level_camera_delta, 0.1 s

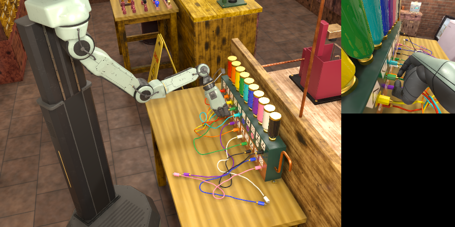R 228 1205 1550, 46 88 14, 7 12 -99, 3, tips 22 40 128, 24 72 130, 8 52 89, -13 48 79. Base. Camera 1331, -4 61 79, 100 6 0

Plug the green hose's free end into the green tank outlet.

R501498499500500500497t500504500i500495500m500500501r499500501 B500500500
